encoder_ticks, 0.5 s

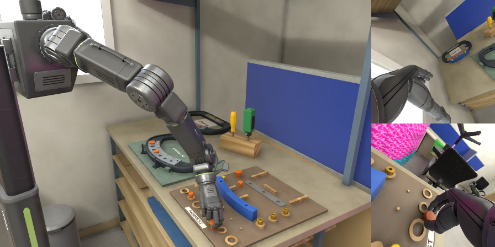R joints 46 70 -102 72 56 -62 148, 294 -597 36, 0 0 -100, -49 -87 0, 20, tips 13 21 104, 20 53 105, 5 54 105, -8 34 50, -18 33 45. L joints -67 79 94 128 86 -81 27, 383 400 489, 0 0 -100, -100 0 0, 81, tips 13 10 103, 18 -89 104, 3 -90 105, -11 -90 102, -24 -88 86. Torso joints 890. Base. Camera -247 -1087 609, 62 71 -33, 74 -67 -2
2575,2840,883,2870,2689,1345,3727,20,13,21,104,20,53,105,5,54,105,-8,34,50,-18,33,45,1290,2943,3121,3501,3032,1128,2354,81,13,10,103,18,-89,104,3,-90,105,-11,-90,102,-24,-88,86,890,0,0,2048

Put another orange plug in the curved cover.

2610,2904,899,2971,2668,1288,3723,5,14,33,102,19,46,105,5,49,103,-9,36,47,-18,34,43,1290,2942,3121,3502,3032,1128,2353,81,13,10,103,18,-89,104,3,-90,105,-11,-90,102,-24,-88,86,890,0,0,2048
